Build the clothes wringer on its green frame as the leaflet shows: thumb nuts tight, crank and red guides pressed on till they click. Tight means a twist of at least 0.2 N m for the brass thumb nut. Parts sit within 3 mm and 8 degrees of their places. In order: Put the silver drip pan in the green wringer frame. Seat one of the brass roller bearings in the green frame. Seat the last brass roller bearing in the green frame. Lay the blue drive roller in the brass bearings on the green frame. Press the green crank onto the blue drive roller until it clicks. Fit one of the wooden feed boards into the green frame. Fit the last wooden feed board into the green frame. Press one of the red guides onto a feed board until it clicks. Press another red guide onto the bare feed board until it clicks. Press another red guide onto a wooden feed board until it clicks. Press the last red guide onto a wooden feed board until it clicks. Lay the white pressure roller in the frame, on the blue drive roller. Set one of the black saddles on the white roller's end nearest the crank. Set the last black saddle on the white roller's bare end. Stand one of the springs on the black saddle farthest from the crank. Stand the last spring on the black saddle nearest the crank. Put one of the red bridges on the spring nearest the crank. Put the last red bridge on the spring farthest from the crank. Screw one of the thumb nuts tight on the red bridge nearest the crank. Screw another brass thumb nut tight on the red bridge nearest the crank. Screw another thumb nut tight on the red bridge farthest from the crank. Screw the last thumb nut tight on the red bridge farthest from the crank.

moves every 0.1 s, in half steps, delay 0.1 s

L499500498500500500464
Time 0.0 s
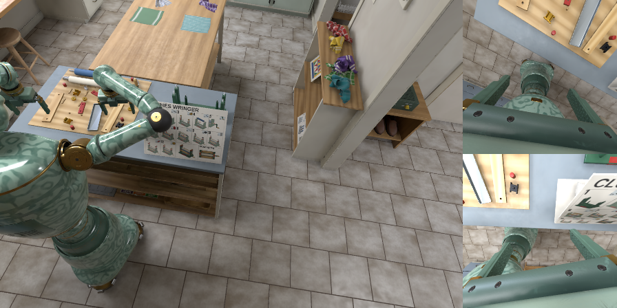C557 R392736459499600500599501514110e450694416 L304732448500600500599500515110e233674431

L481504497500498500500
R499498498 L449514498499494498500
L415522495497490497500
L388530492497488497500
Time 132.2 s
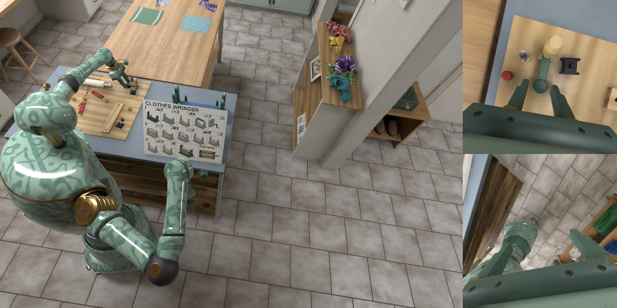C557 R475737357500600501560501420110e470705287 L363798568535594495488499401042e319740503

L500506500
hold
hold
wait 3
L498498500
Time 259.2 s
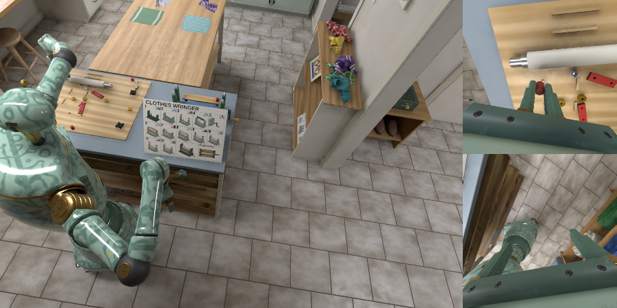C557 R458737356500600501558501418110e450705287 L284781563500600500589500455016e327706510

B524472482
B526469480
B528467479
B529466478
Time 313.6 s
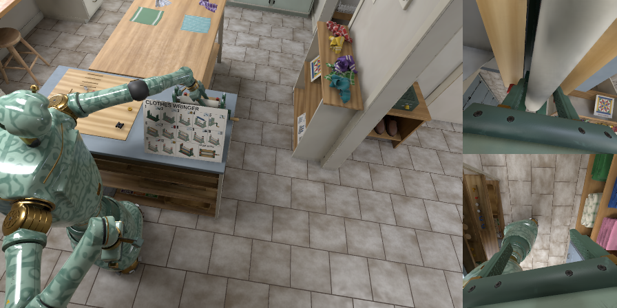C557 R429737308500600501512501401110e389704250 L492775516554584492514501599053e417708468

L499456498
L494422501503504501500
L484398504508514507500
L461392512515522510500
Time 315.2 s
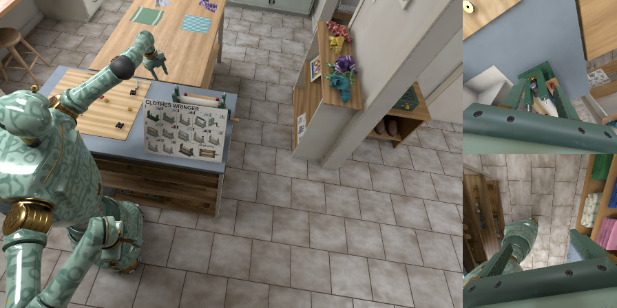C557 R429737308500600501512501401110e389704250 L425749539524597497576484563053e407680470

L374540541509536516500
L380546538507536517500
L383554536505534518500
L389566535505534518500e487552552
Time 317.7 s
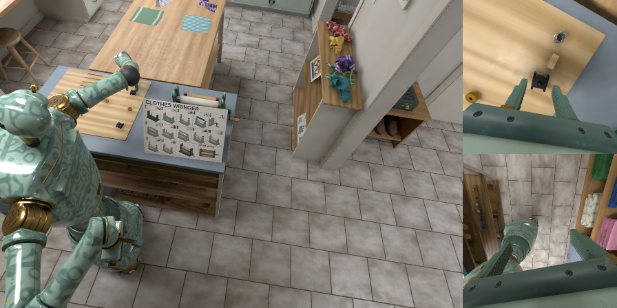C557 R429737308500600501512501401110e389704250 L376794555500600500600500503047e402711494

L500520500
L500512500
L500506500
hold
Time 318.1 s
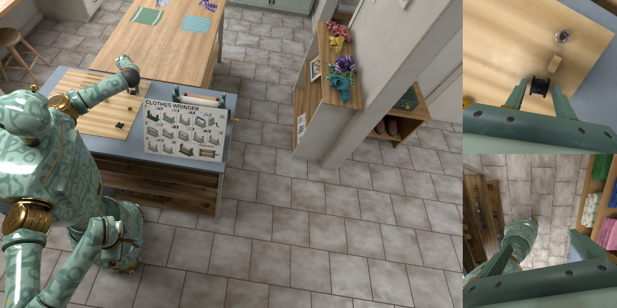C557 R429737308500600501512501401110e389704250 L376799555500600500600500503047e401714494

hold
hold
L500498500502500499460
L500498500500500500460
L500500500500500500469
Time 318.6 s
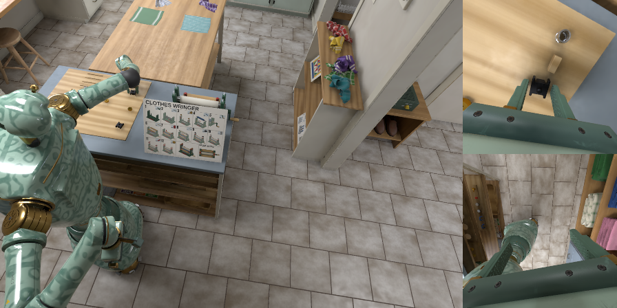C557 R429737308500600501512501401110e389704250 L376799555500600500600499503031e401714494

hold
L497486499
L499462498
L515440494500504500500
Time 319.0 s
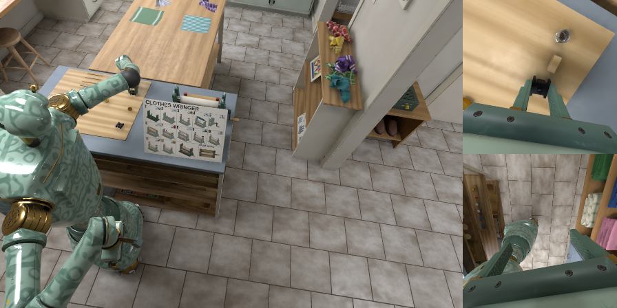C557 R429737308500600501512501401110e389704250 L376798555500600500600500503031e402714494

L537426484500510500500
L556424477500512500500
L567430473498512501500
L572436470498512501500
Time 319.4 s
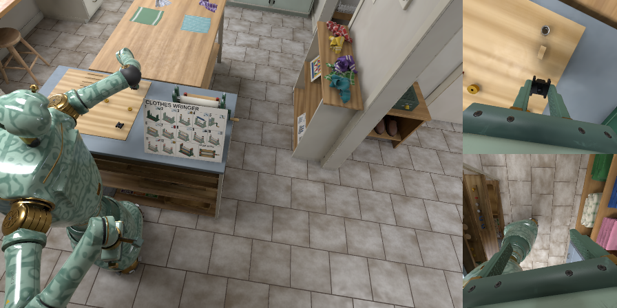C557 R429737308500600501512501401110e389704250 L383784552501600501600499497031e406705488

L575440471500514500500
L577442470499514498500e517458452
L576442468499514498500
L576442468499512498500
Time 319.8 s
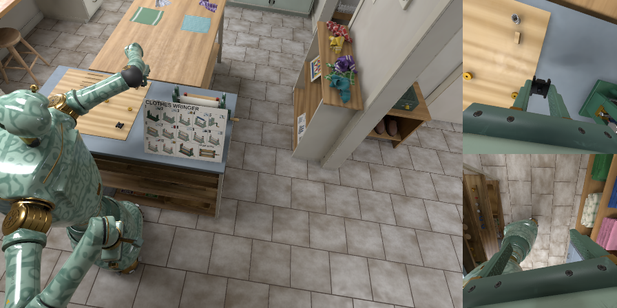C557 R429738308500600501512501401110e389704250 L399771546500600501599500487031e411697477

L577444470500512500500
L579444469500514500500
L579444469498514501500
L579444469497512499500
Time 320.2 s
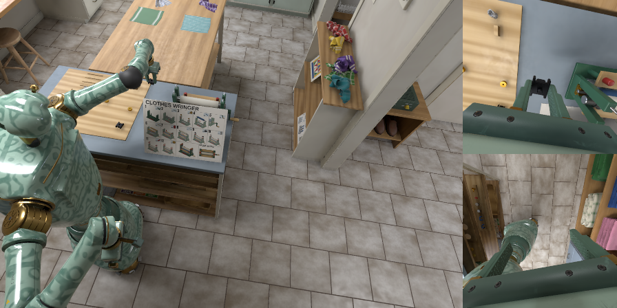C557 R429737308500600501512501401110e389704250 L417757538500600501597500476031e413689466

L580448468499512498500
L580450468499514498500
L582450467500514500500
L575456471500512500500
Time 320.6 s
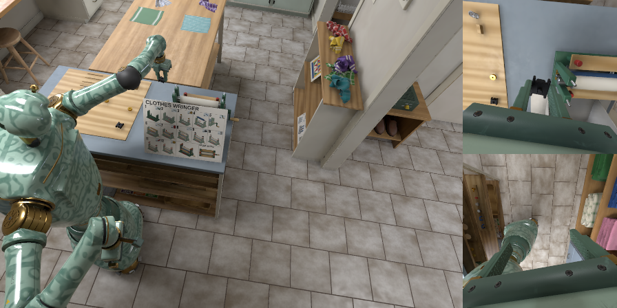C557 R429737308500600501512501401110e389704250 L432748532500600500595500469031e413686462

L564470475499510498500
L549486480499508498500
L535496485499506498500
L520500491
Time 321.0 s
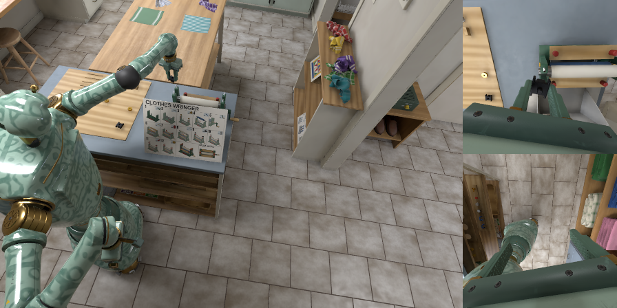C557 R429737308500600501512501401110e389704250 L446741526500600500592500462031e413685462

hold
hold
hold
hold
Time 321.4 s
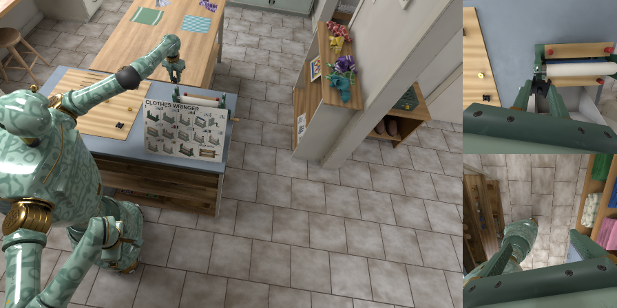C557 R429737308500600501512501401110e389704250 L449741525500600500592500460031e413686462

L500498500
B501499500
B503498501
B505497502
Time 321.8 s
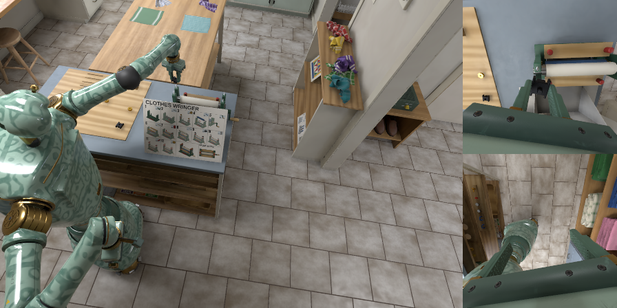C557 R430737308500600501512501401110e389704250 L449741525500600500592499460031e414686462

B506496503
B508495503
B510494504
B512493505
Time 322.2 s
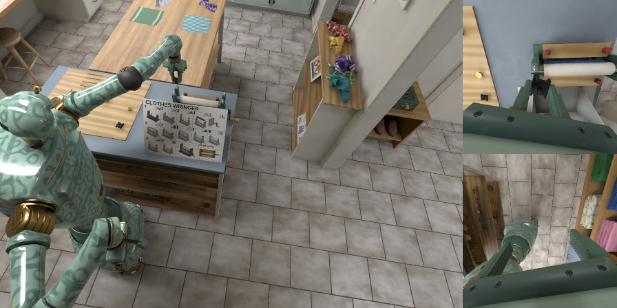C557 R434737307500600501513501401110e394704249 L451741524500600500592499461031e417686461

B514491506
B516490506
B518489507
B519488508
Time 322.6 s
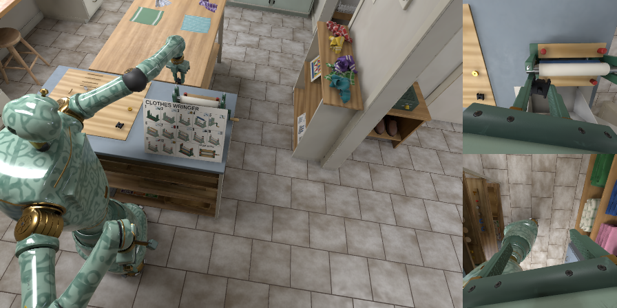C557 R442737306500600501515501401110e404704247 L456741523500600500593500463031e422686459

B520488508
B522487508
B523486509
B524485510
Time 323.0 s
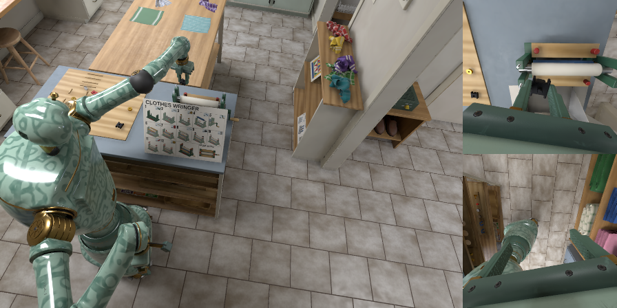C557 R454737304500600501518501402110e417704244 L462741521500600500594500465031e430686457

B526484510
B527483511
B527483511
B528483511
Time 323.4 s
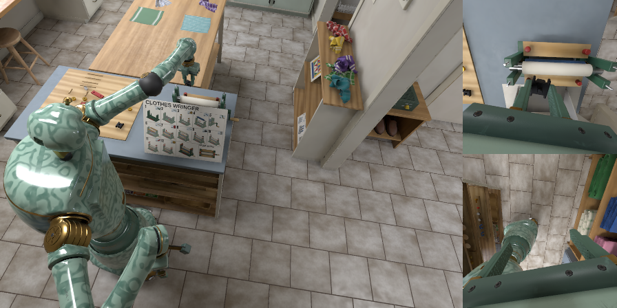C557 R468738302500600501521501402110e433704241 L469741520500600500595500468031e439686454

B529483511
B529482512
B530482512
B530482512
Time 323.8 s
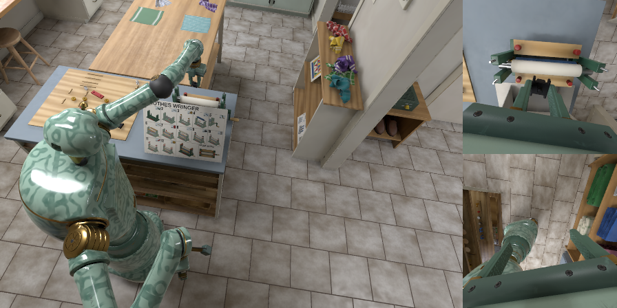C557 R482737301500600501524501403110e446704239 L477741519500600500596500471031e447686452

B530482512
B530482512
B530482512
B529482512
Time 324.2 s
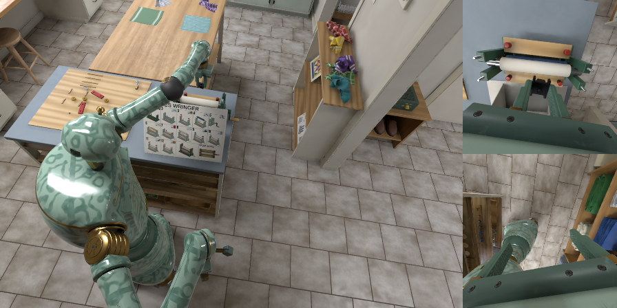C557 R500737300500600501527501404110e469704237 L486741517500600500597500475031e461686450

B529482511
B528482511
B528483511
B527483511
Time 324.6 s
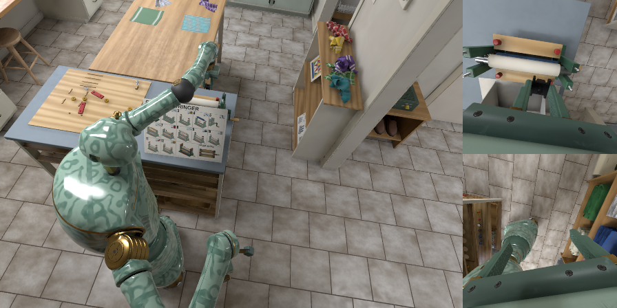C557 R516738300500600501531501405110e487704235 L495741516500600500598500478031e471686448

B526484511
B525485510
B524485509
B523486509
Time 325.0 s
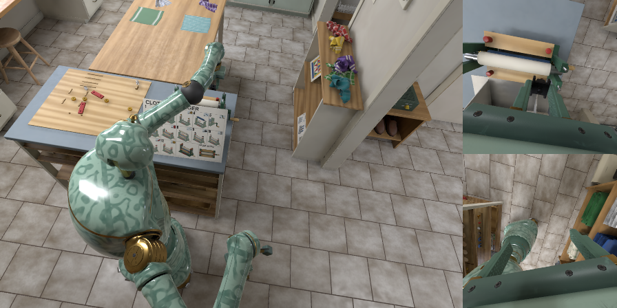C557 R530737300500600501533501406110e503704235 L502741516500600500598500481031e481686447

B521487509
B520488508
B518489507
B517490507
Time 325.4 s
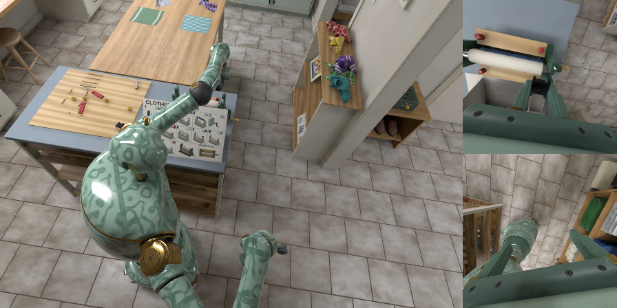C557 R541737301500600501536501407110e515704234 L508741516500600500599500484031e488686446

B515491506
B513491505
B511492504
B510494504
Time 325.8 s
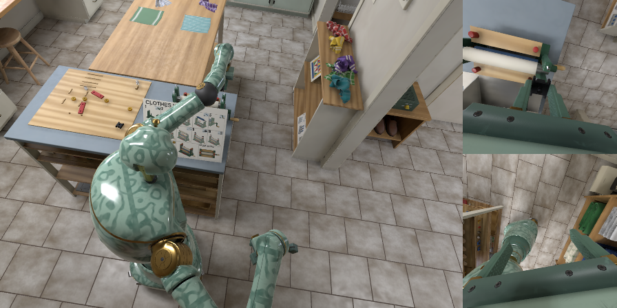C557 R547737301500600501537501407110e522704234 L511742515500600500599500485031e492686446

B508496503
B506497503
B504498502
hold
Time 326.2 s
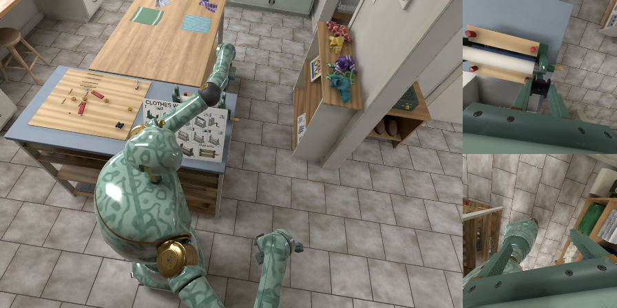C557 R551737302500600501538501407110e527704235 L513742516500600500599500486031e495686446

hold
hold
hold
hold
L502518491
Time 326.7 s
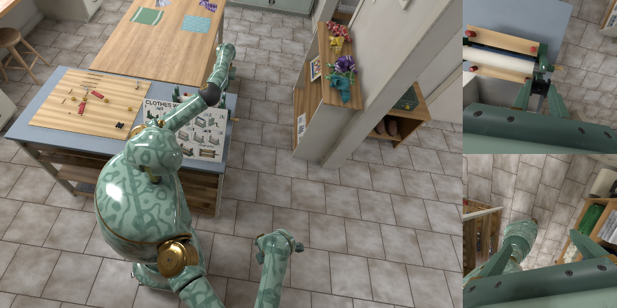C557 R551737302500600501538501407110e528704235 L513741516500600500599500486031e495686446

L504536483
L507536484
L504522493
L500510498500502500500
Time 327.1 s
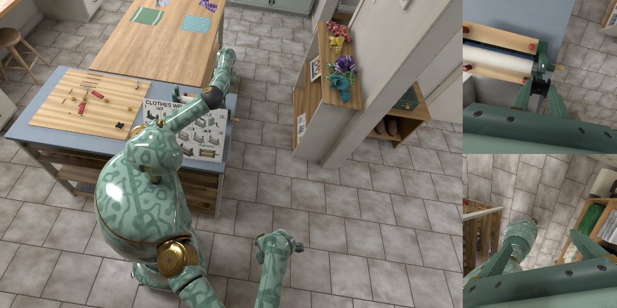C557 R552738301500600501538501407110e528704235 L514747513501600500599499486031e498688443

hold
hold
hold
L500508502
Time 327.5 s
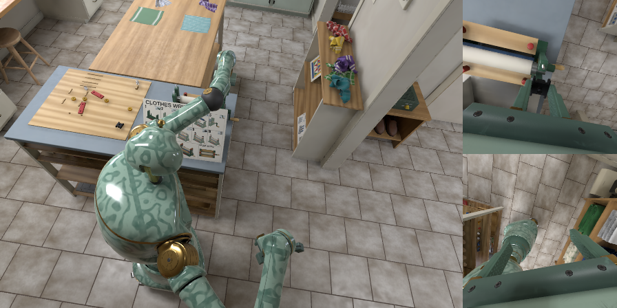C557 R551737301500600501538501407110e528704235 L514749513500600500599500485031e499689443

L499520504502498501500
L499524504
L500522502
L500514500
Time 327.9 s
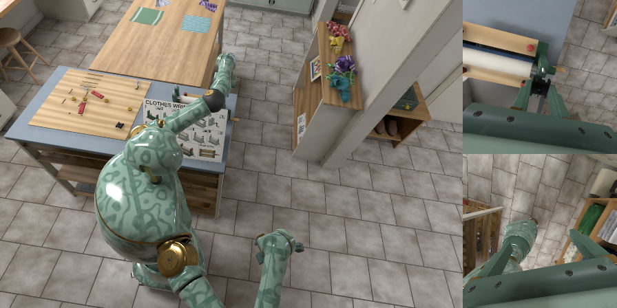C557 R551737302500600501538501407110e528704235 L515753514500600501599500486031e499692443

L498510499
hold
hold
hold
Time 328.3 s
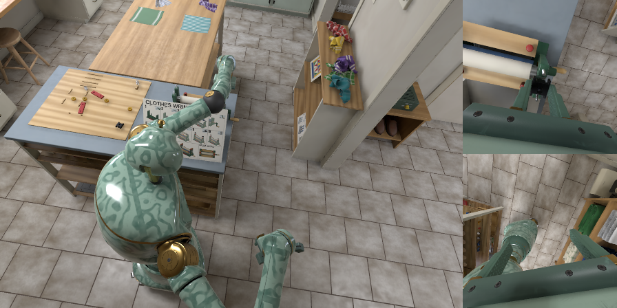C557 R551737301500600501538501407110e528704235 L515755514500600501599500486031e500693443

L500498500
L500500500500502498500
L500504500
L500506500
L500506500
L498506500
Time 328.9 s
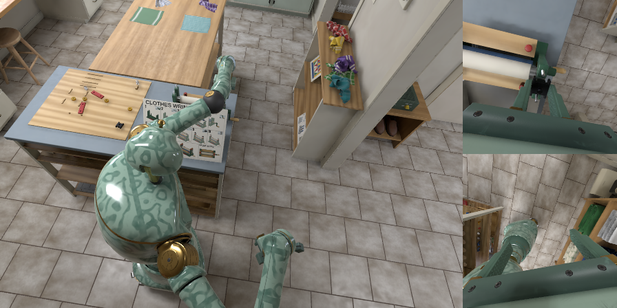C557 R551737301500600501538501407110e528704235 L515756514501600500599499485031e500694443

L498506500
L498506500
hold
L500500498
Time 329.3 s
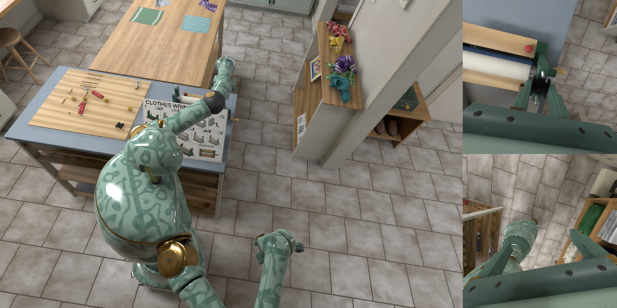C557 R551737301500600501538501407110e528704235 L515758514501600500599499485031e500695443

hold
hold
hold
L498506500
L498518500
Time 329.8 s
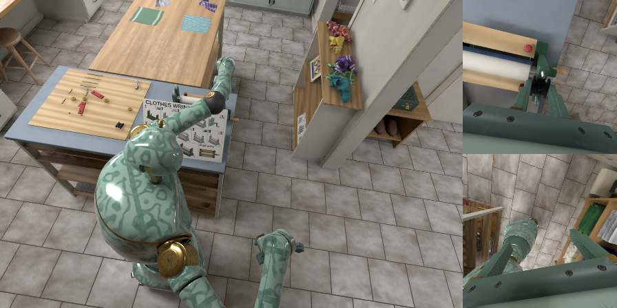C557 R551737301500600501538501407110e528704235 L515758514501600500599499485031e500695443

L498528500
L500530502
L499526502
L498518500
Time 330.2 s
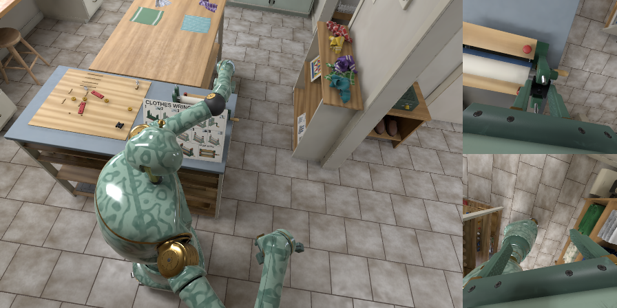C557 R551737301500600501538501407110e528704235 L515764514501600500599499485031e501698444

L498508500
L500504500
hold
hold
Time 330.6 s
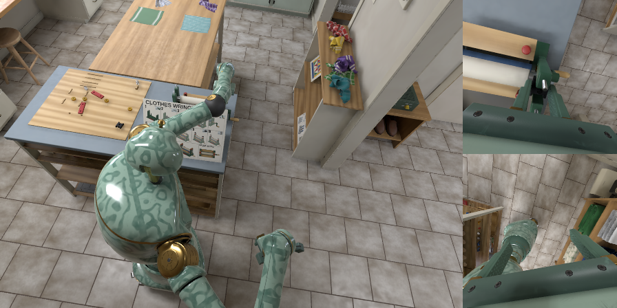C557 R551737301500600501538501407110e528704235 L515766514501600500599499485031e501700444

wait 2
L500500500
L500504500
L498506500
L498508500
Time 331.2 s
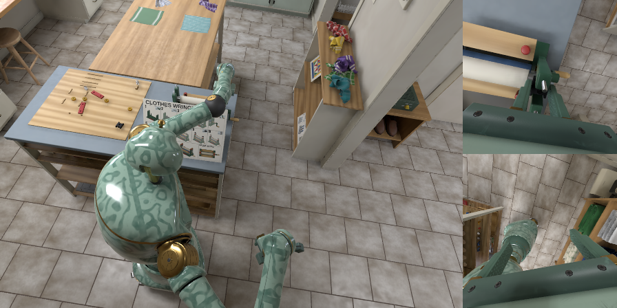C557 R551737301500600501538501407110e528704235 L515768514501600500599499485031e501700444

L498508500
L500508500
L500500500
hold
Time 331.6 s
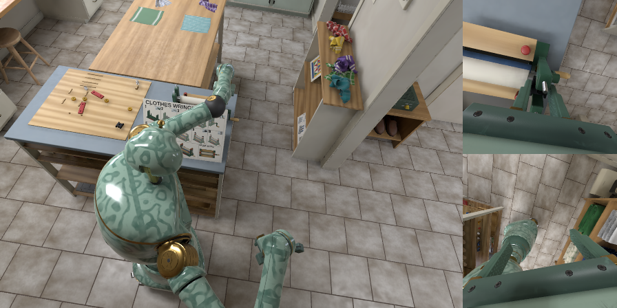C557 R551737301500600501538501407110e528704235 L515768514501600501599499485031e501701444

hold
hold
hold
L500500500500500500510
L500500500500500500509
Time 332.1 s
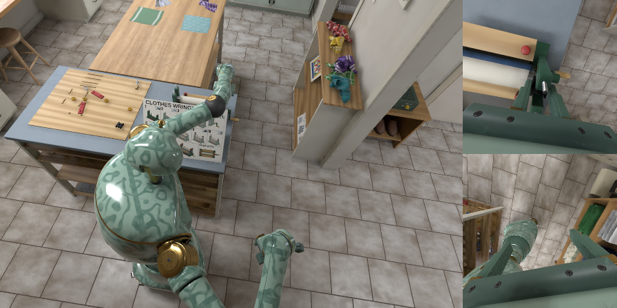C557 R551737301500600501538501407110e528704235 L515768514501600500599499485039e501701444

hold
hold
L498496500
L498470500
L494438501500498500500
